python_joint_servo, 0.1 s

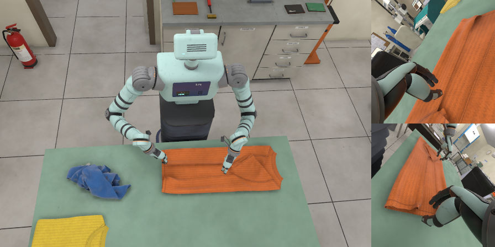R joints 8 39 -15 129 85 -95 9, 342 -176 901, 0 0 -100, 49 87 0, 30, tips 13 18 105, 18 61 105, 3 61 105. L joints 14 26 -16 123 59 -102 40, 417 170 902, 0 0 -100, -90 44 0, 16, tips 12 -25 104, 17 -54 105, 4 -54 105. Torso joints 300. Base. Camera 897 -176 2289, -48 10 -87, 10 99 6
right.servo_j([0.135, 0.674, -0.255, 2.249, 1.475, -1.664, 0.155])
right.gripper.move(0.030)
right.move_thumb(0.013, 0.018, 0.105)
right.move_index(0.018, 0.061, 0.105)
right.move_middle(0.003, 0.061, 0.105)
left.servo_j([0.242, 0.453, -0.274, 2.151, 1.026, -1.782, 0.699])
left.gripper.move(0.016)
left.move_thumb(0.012, -0.025, 0.104)
left.move_index(0.017, -0.054, 0.105)
left.move_middle(0.004, -0.054, 0.105)
torso.move(0.300)
base.move(0.000, 0.000, 0.000)

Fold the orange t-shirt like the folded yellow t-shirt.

right.servo_j([0.130, 0.676, -0.268, 2.264, 1.480, -1.666, 0.147])
right.gripper.move(0.029)
right.move_thumb(0.013, 0.019, 0.105)
right.move_middle(0.003, 0.060, 0.105)
left.servo_j([0.295, 0.429, -0.322, 2.112, 1.032, -1.773, 0.666])
left.gripper.move(0.019)
left.move_thumb(0.012, -0.024, 0.104)
left.move_index(0.017, -0.055, 0.105)
